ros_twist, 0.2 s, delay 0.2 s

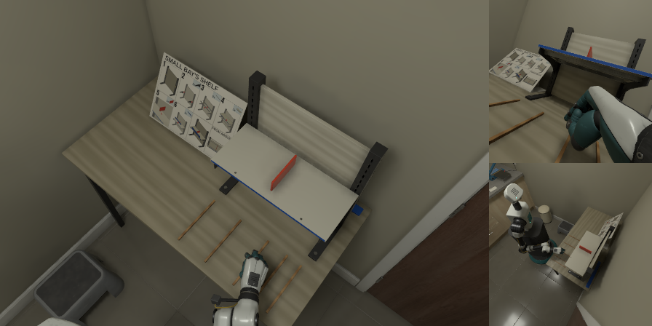R 492 -256 89, 69 24 -69, 73 -20 66, 0, tips 21 44 81, 17 48 125, 6 43 74, -10 40 66, -23 38 59. Base. Camera 64 -319 1410, 51 10 -86, 21 -98 2

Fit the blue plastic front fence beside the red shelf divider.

twist: {linear: {x: 0.001, y: -0.005, z: -0.003}, angular: {x: 0.00, y: 0.00, z: 0.00}}
gripper: {position: 0.000}
thumb: {thumb_x: 0.000, thumb_y: 0.000, thumb_z: 0.000}
index: {index_x: 0.000, index_y: 0.000, index_z: 0.000}
middle: {middle_x: 0.000, middle_y: 0.000, middle_z: 0.000}
ring: {ring_x: 0.000, ring_y: 0.000, ring_z: 0.000}
little: {little_x: 0.000, little_y: 0.000, little_z: 0.000}
cmd_vel: {linear: {x: -0.029, y: -0.115}, angular: {z: 0.10}}
